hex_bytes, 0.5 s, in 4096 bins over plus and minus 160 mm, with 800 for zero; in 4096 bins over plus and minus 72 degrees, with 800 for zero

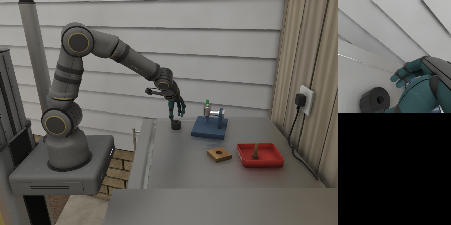R 23 447 1008, 0 100 0, 54 0 84, 51, tips 13 8 105, 18 71 105, 4 71 106. Base. Camera 501, -1 39 92, 100 1 0

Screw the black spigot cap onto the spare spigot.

7F680B9788008008005C9800800800800800800800800800800800800
